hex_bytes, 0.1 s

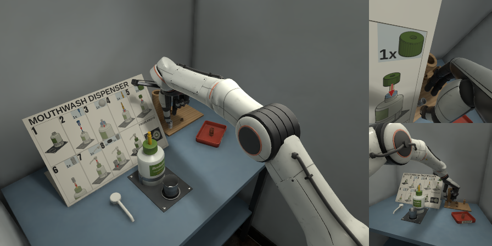R -43 652 884, 0 100 -1, 18 1 98, 36, tips 21 38 177, 34 95 178, 9 95 178, -14 57 94, -30 55 85. Camera 733, 2 62 79, 100 -3 0

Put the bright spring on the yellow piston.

800801800800800800BC6800800800800800800800800800800800800800800800
